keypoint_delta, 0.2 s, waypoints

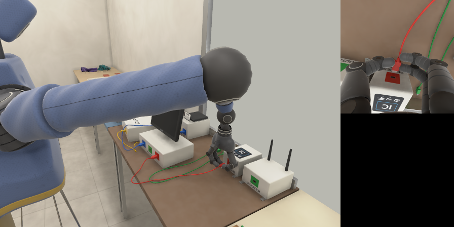R 236 614 864, 1 100 3, -63 -2 78, 10, tips 0 -17 157, 15 14 159, -15 16 160. Base. Camera 658, 0 37 93, 100 0 0

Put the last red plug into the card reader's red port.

R502504502495499507507500493t500507497i500495497m500492496 B500500500
